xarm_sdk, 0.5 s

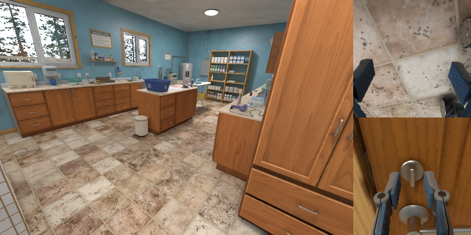R 812 21 973, 95 32 1, 32 -95 1, 32. L 254 411 304, -1 0 -100, -1 -100 0, 96. Base. Camera -1358 1503 1384, 54 77 -34, 83 -56 4
right.set_servo_cartesian([812.5, 21.1, 973.1, 42.9, -89.3, 155.5])
right.set_gripper_position(282)
left.set_servo_cartesian([253.9, 410.7, 304.1, 179.9, 0.4, -0.4])
left.set_gripper_position(850)
base.move(0.0, 0.0, 0.0)

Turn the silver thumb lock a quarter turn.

right.set_servo_cartesian([837.3, 29.4, 973.2, 50.4, -89.4, 147.9])
left.set_servo_cartesian([253.7, 410.6, 304.3, 180.0, 0.4, -0.4])
